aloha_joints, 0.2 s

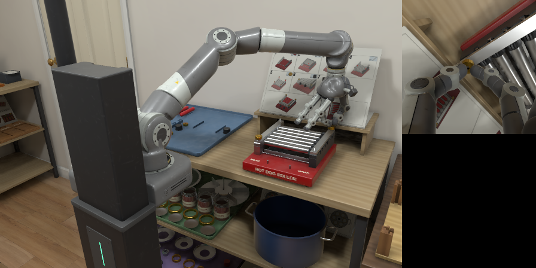R joints 1 57 -63 65 22 98 129, 654 -352 137, 6 0 -100, -82 58 -5, 4, tips 0 -15 176, 30 125 157, 0 12 178, -30 125 157. Torso joints 696. Base. Camera -592 -725 620, 72 58 -39, 61 -79 -5
[0.025, 0.993, -1.105, 1.131, 0.378, 1.715, 2.250, 0.02, 0.000, -0.015, 0.176, 0.030, 0.125, 0.157, 0.000, 0.012, 0.178, -0.030, 0.125, 0.157, 0.696, 0.000, 0.000, 0.000]

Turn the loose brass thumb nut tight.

[0.003, 1.056, -1.202, 1.119, 0.449, 1.780, 2.636, 0.06, 0.000, -0.015, 0.176, 0.030, 0.124, 0.158, 0.000, 0.016, 0.180, -0.030, 0.124, 0.157, 0.696, 0.000, 0.000, 0.000]
